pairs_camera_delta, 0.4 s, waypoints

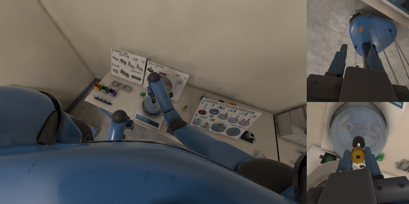R 5 -38 813, 0 47 88, -99 13 -7, 29. L -176 184 733, 0 47 88, 99 13 -7, 44. Base. Camera 954, 0 -47 -88

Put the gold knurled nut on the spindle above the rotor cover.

R: position x=-2 y=+9 z=+24 rotation rx=+0.1 ry=+0.0 rz=+0.1 grip=-29 | L: position x=+0 y=+0 z=+0 | base forward=+0 left=+0 turn_left=+0.0
